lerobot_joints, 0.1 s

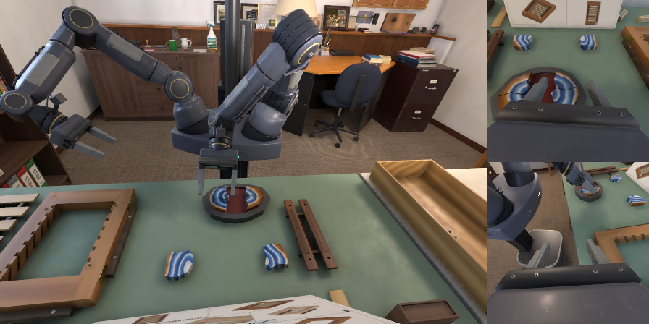R joints 60 36 35 87 8 86 53, 395 -318 919, -13 82 -55, 99 16 1, 72. L joints -15 51 24 128 56 -71 141, 463 42 856, 81 10 -58, 11 -99 0, 80. Torso joints 458. Base. Camera 930 161 1308, -81 -8 -59, -13 99 4
{"right_j1.pos": 59.8, "right_j2.pos": 36.1, "right_j3.pos": 34.9, "right_j4.pos": 87.2, "right_j5.pos": 8.0, "right_j6.pos": 86.2, "right_j7.pos": 53.5, "right_grip.pos": 66, "left_j1.pos": -15.1, "left_j2.pos": 50.9, "left_j3.pos": 23.5, "left_j4.pos": 128.0, "left_j5.pos": 55.8, "left_j6.pos": -71.4, "left_j7.pos": 141.3, "left_grip.pos": 73, "t1.pos": 458.2, "forward.pos": 0.0, "left.pos": 0.0, "turn_left.pos": 0.0}

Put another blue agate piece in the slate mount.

{"right_j1.pos": 59.8, "right_j2.pos": 36.1, "right_j3.pos": 34.9, "right_j4.pos": 87.1, "right_j5.pos": 8.0, "right_j6.pos": 86.2, "right_j7.pos": 53.5, "right_grip.pos": 66, "left_j1.pos": -14.7, "left_j2.pos": 51.4, "left_j3.pos": 23.0, "left_j4.pos": 121.2, "left_j5.pos": 58.0, "left_j6.pos": -68.7, "left_j7.pos": 136.7, "left_grip.pos": 73, "t1.pos": 458.2, "forward.pos": 0.1, "left.pos": 0.0, "turn_left.pos": 0.0}
